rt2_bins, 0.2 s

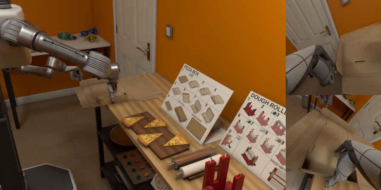R 555 -102 23, -3 -16 -99, 26 95 -17, 71, tips 9 -6 133, 16 115 133, 6 47 80, -11 43 71. L 432 210 39, 33 -14 -93, -89 -38 -26, 0, tips 23 -48 86, 19 -52 135, 7 -47 80, -11 -43 71. Base. Camera 83 -1601 810, 38 81 -44, 91 -42 0

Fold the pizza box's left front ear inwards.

0 128 128 128 128 128 128 87 128 128 128 128 128 128 128 128 128 128 128 128 130 114 131 128 128 128 255 128 128 128 128 128 128 128 128 128 128 128 128 128 128 128
